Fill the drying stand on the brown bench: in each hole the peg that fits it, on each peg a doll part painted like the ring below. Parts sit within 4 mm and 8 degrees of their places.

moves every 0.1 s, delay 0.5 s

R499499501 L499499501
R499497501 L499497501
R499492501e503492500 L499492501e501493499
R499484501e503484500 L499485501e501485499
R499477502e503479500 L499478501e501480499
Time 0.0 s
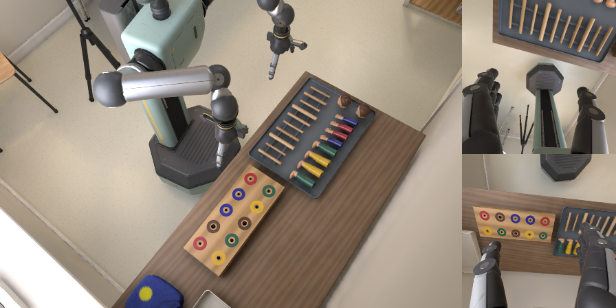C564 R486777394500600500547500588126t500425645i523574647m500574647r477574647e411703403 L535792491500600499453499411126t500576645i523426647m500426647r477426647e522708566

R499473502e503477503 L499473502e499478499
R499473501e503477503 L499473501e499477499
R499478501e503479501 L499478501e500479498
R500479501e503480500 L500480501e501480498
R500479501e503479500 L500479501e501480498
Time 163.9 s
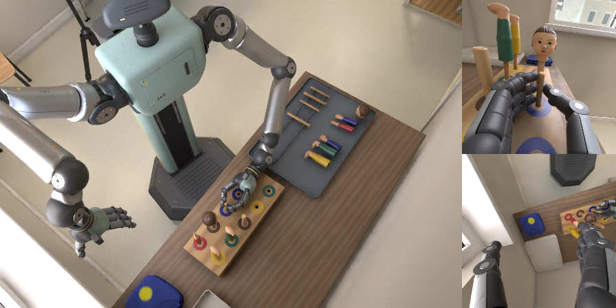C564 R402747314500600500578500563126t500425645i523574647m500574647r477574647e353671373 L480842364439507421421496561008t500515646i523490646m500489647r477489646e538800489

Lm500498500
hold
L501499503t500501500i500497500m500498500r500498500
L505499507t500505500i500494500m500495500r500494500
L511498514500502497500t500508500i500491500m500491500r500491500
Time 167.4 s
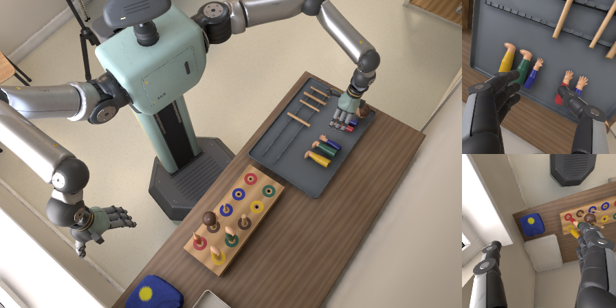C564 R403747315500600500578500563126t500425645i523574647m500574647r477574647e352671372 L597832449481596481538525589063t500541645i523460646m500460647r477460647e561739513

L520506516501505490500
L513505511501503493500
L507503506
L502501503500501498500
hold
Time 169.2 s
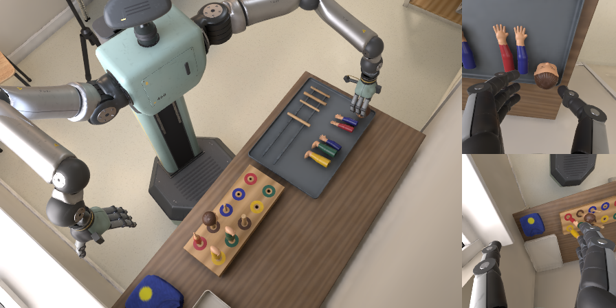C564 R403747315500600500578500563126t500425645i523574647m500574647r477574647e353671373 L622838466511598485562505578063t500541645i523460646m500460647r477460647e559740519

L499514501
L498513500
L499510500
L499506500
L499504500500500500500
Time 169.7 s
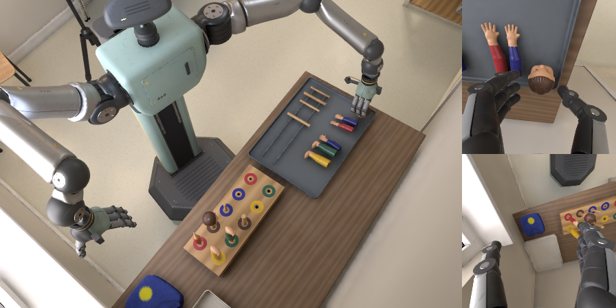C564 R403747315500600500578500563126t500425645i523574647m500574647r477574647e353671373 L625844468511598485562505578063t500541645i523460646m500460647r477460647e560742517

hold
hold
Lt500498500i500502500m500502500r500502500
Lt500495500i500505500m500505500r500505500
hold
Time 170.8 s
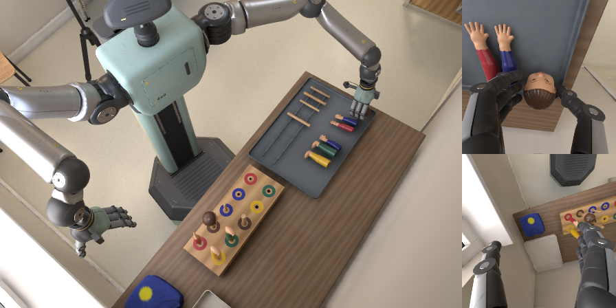C564 R403747315500600500578500563126t500425645i523574647m500574647r477574647e353671373 L625850468510598485562505578055t500537645i523465647m500465647r477465647e561745515

Li500505500r500505500
Li500505500r500505500
Li500505500r500505500
Li500505500r500500499
Li500505500r500499500
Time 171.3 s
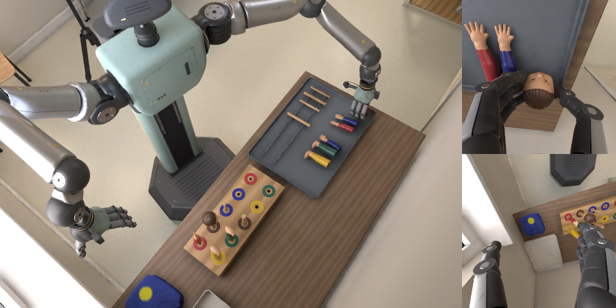C564 R403747315500600500578500563126t500425645i523574647m500574647r477574647e353671373 L625850468510598485562505578053t500536645i523472647m500466647r477472647e561744515

Li500505500
Lt500497500i500501500m500502500r500502500
Lt500491498i500502499m500504499r500505499
Lt500486497i500504498m500507499r500507498
Lt500485496i500506498m500508498r500508498
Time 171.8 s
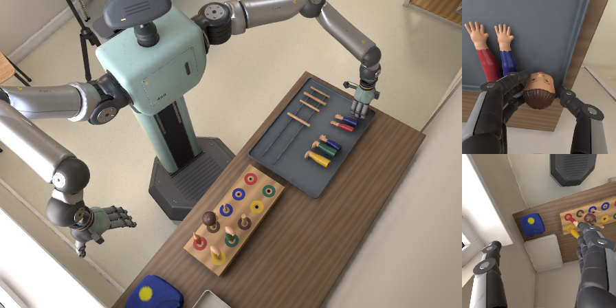C564 R403747315500600500578500563126t500425645i523574647m500574647r477574647e353671373 L625850468510598485562505578053t500537645i523478647m500466647r477473647e561744515

L499496500t500485497i500507498m500509498r500509498
L499492500
L499487501
L498484501i500505499r500509498
L498488501
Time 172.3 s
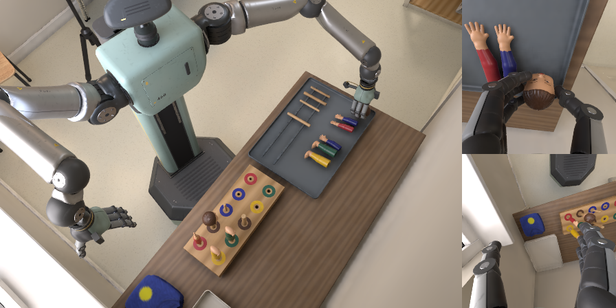C564 R403747315500600500578500563126t500425645i523574647m500574647r477574647e353671373 L625850468510598485562505578049t500534645i523481646m500467647r477474647e561745515

hold
L499499500
hold
L497498499
L490492492500504500500
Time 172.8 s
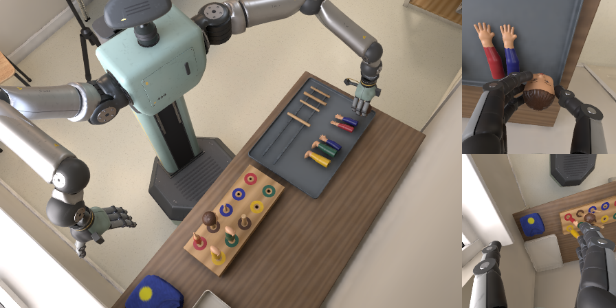C564 R403747315500600500578500563126t500425645i523574647m500574647r477574647e353671373 L624845468511598485562505578048t500534645i523481646m500468646r477474647e560743517

L481485483500508500500
L472480473500511500500e499489503
L464479467500513500500
L461481463500514500500
L460483463500514500500
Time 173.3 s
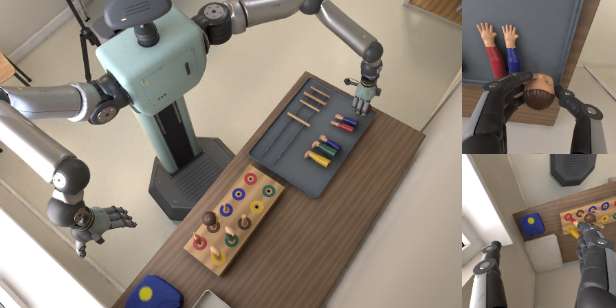C564 R403747315500600500578500563126t500425645i523574647m500574647r477574647e353671373 L622843466510598485565505576048t500534645i523481646m500468646r477474647e560742517

L461484464500514501500
L461485464500514501500
L460487463500514500500
L460487463500514500500e506493480
L459487463500514501500e506492475
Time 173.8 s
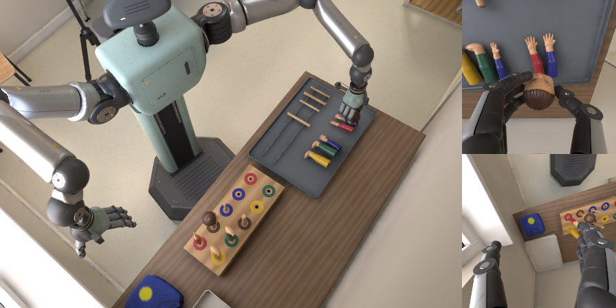C564 R403747315500600500578500563126t500425645i523574647m500574647r477574647e353671373 L602833448506598483582505558048t500534645i523481646m500468646r477474647e559738519

L460488464500513501500e506492472
L459489464500514500500
L459488462500514500500
L459489463500514501500
L460489464500514501500
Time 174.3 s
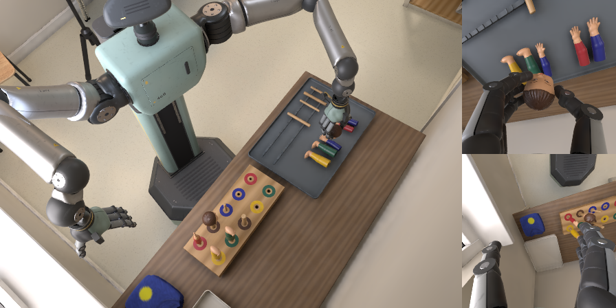C564 R402748315500600500578500563126t500425645i523574647m500574647r477574647e353671373 L580827428501598483594505534048t500534645i523481646m500468646r477474647e562735510

L460489464500514500500
L460490463500514500500e499492457
L459490462500514501500e497490456
L460490463500513501500e494491455
L460490462500514500500
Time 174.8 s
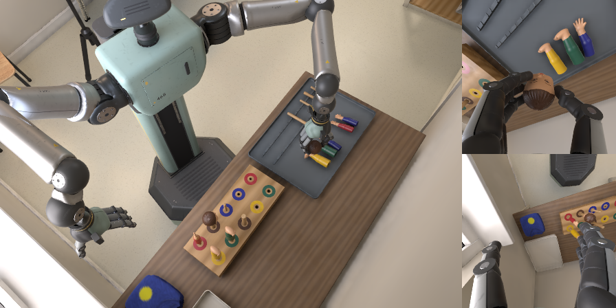C564 R402747315500600500578500563126t500425645i523574647m500574647r477574647e353671373 L557821408496599483599505509048t500534645i523481646m500468646r477474647e564732493

L460491463500514500500
L461492464499513500500
L461492463499513500500
L461493463500514500500e478493453
L460493461500514500500
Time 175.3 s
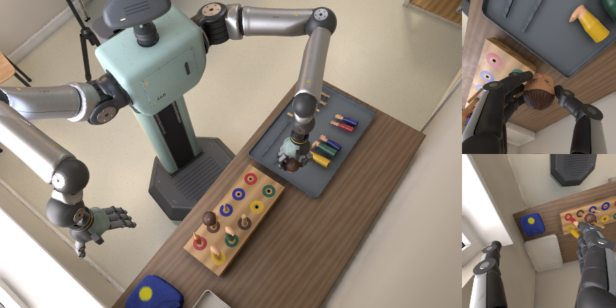C564 R402747315500600500578500563126t500425645i523574647m500574647r477574647e352671373 L537816390492599485599506485048t500534645i523481646m500468646r477474647e560727469

L462495461499514500500
L463497462499514501500
L468499466500512501500
L474500471500510500500
L482501478499508500500
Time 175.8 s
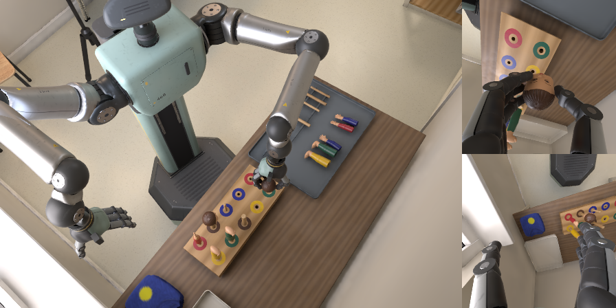C564 R402747314500600500578500563126t500425645i523574647m500574647r477574647e352671373 L512812367488599488590506458048t500534645i523481646m500468646r477474647e549724445

L489501487499506500500
L494501493
L497500497499501500500
hold
hold
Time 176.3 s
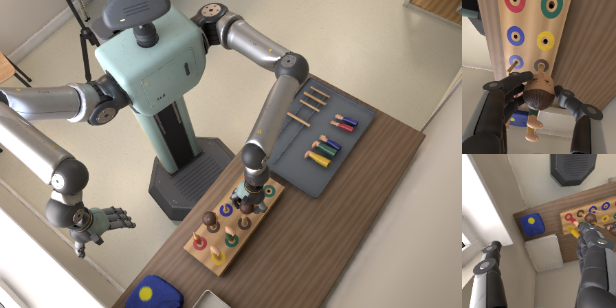C564 R402748314500600500578500563126t500425645i523574647m500574647r477574647e352671373 L497812352486599491581506442048t500534645i523481646m500468646r477474647e533725426

hold
hold
L501500502
L502500503
hold
hold
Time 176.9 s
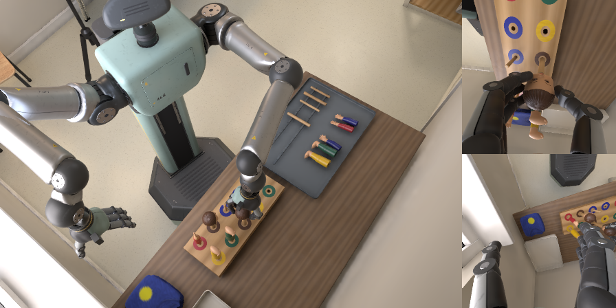C564 R402747314500600500578500563126t500425645i523574647m500574647r477574647e352671373 L495813349485598491579506439048t500534645i523481646m500468646r477474647e531725424

L500499502
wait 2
L499501502
L498503502
L499505502
L500505501
L500503501
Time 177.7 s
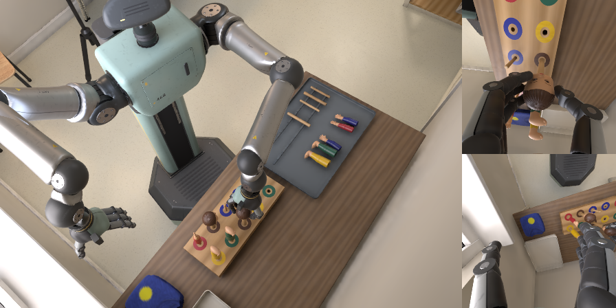C564 R402747314500600500578500563126t500425645i523574647m500574647r477574647e352671373 L496813350485598491579506439048t500534645i523481646m500468646r477474647e531725425

L499501502
L500501502
L500501502
L500501501
L500501501
